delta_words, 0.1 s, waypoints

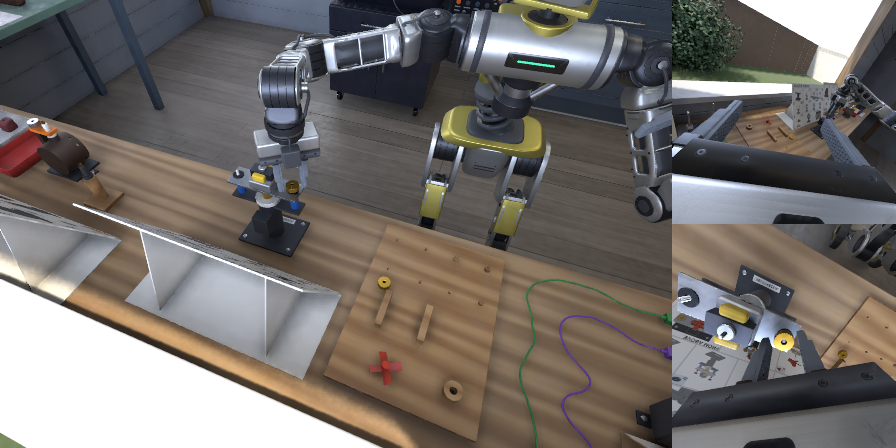R -88 524 541, 0 100 0, 96 0 27, 36. L 499 352 418, -91 7 -41, -41 -10 91, 110. Base. Camera 716, 0 77 64, 100 0 0

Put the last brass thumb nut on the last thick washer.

R up 1 ccw 16 B500500500
